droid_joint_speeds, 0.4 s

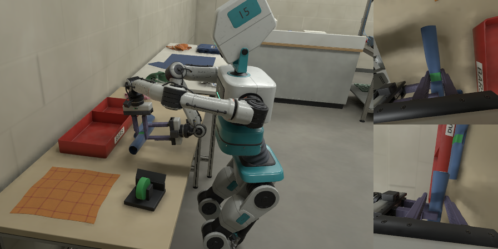R joints 102 -16 -142 119 38 -114 72, 470 -69 80, 97 -20 -14, -14 3 -99, 54. L joints 100 -2 -104 60 111 -89 -46, 492 -23 77, -13 4 -99, 96 -25 -14, 31. Torso joints 293. Base. Camera 386 1333 770, -7 -91 -42, -100 5 5

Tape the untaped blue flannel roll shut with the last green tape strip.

[0.00, 0.00, -0.01, 0.01, 0.00, -0.01, 0.01, 0.58, -0.02, -0.08, -0.06, -0.22, 0.02, 0.01, -0.13, 0.82, 0.001, 0.000, 0.000, 0.000]
